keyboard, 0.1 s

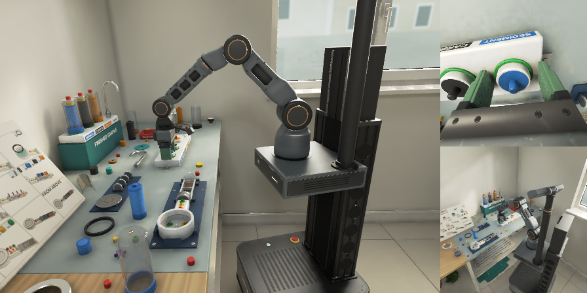R -223 384 987, 0 100 -1, -1 -1 -100, 72. Base. Camera 427, -1 35 94, 100 4 0

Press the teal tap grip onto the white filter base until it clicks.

> r2
